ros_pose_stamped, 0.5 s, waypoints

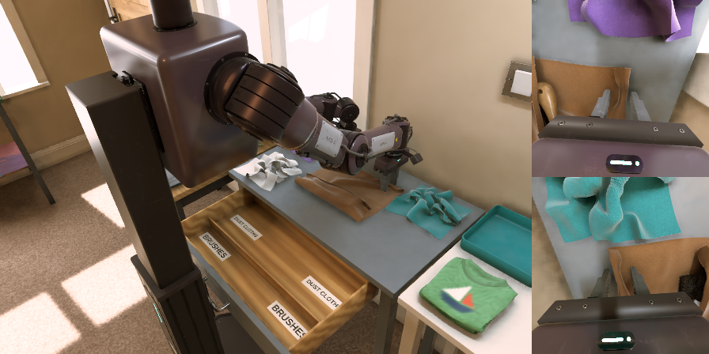R 617 -101 816, 0 0 -100, -100 0 0, 36. L 613 83 815, 1 0 -100, 100 0 1, 36. Base. Camera -245 -682 1613, 45 67 -59, 78 -61 -10
right_pose: {position: {x: 0.6166, y: -0.1008, z: 0.8163}, orientation: {x: -0.707, y: 0.707, z: 0.002, w: 0.001}}
right_gripper: {position: 0.0356}
left_pose: {position: {x: 0.6131, y: 0.0826, z: 0.8152}, orientation: {x: 0.708, y: 0.706, z: 0.001, w: 0.003}}
left_gripper: {position: 0.0356}
base: {forward: 0.0000, left: 0.0000, turn_left: 0.000}

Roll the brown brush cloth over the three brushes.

right_pose: {position: {x: 0.6154, y: -0.1014, z: 0.8170}, orientation: {x: -0.707, y: 0.708, z: 0.002, w: 0.001}}
left_pose: {position: {x: 0.6121, y: 0.0832, z: 0.8156}, orientation: {x: 0.708, y: 0.706, z: 0.001, w: 0.003}}
base: {forward: -0.0001, left: 0.0000, turn_left: 0.000}
